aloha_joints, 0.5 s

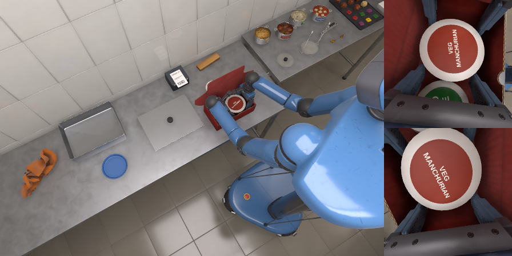R joints -17 20 70 4 -89 112, 536 -56 47, 0 7 -100, 100 -8 0, 94. L joints -5 21 62 32 -84 87, 545 59 44, -4 -53 -85, -100 8 0, 94. Torso joints 829. Base. Camera 41 624 1496, 33 -20 -92, -56 -83 -2
[-0.084, 0.368, 1.085, 0.558, -1.468, 1.512, 1.00, -0.305, 0.349, 1.229, 0.068, -1.551, 1.958, 1.00, 0.829, 0.000, 0.000, 0.000]

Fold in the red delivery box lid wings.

[-0.077, 0.370, 1.081, 0.558, -1.470, 1.505, 1.00, -0.303, 0.347, 1.230, 0.068, -1.551, 1.956, 1.00, 0.829, 0.000, 0.000, 0.000]
